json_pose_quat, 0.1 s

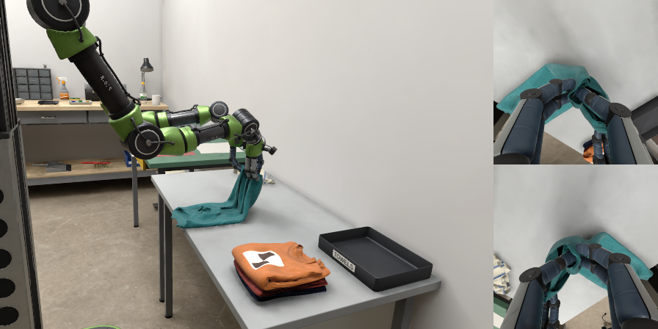R 691 -59 967, 13 10 -99, -76 -62 -17, 0, tips 0 -8 143, 12 8 144, -12 9 145. L 689 55 967, 14 -11 -98, 77 -62 18, 0, tips 0 7 143, 12 -8 144, -12 -9 145. Base. Camera 122 -1243 1372, 39 88 -27, 92 -40 5
{"right": {"position": [0.691, -0.059, 0.967], "rotation": [0.075, -0.900, 0.427, -0.038], "gripper": 0.000, "thumb": [0.000, -0.008, 0.143], "index": [0.012, 0.008, 0.144], "middle": [-0.012, 0.009, 0.145]}, "left": {"position": [0.689, 0.055, 0.967], "rotation": [0.079, 0.898, 0.431, 0.039], "gripper": 0.000, "thumb": [0.000, 0.007, 0.143], "index": [0.012, -0.008, 0.144], "middle": [-0.012, -0.009, 0.145]}, "base": [0.000, 0.000, 0.000]}

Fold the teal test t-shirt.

{"right": {"position": [0.629, -0.057, 0.975], "rotation": [0.077, -0.900, 0.427, -0.038], "thumb": [0.000, -0.002, 0.140], "index": [0.012, 0.004, 0.143], "middle": [-0.012, 0.005, 0.143]}, "left": {"position": [0.628, 0.056, 0.975], "rotation": [0.080, 0.898, 0.430, 0.040], "thumb": [0.000, 0.000, 0.140], "index": [0.012, -0.004, 0.143], "middle": [-0.012, -0.004, 0.143]}}
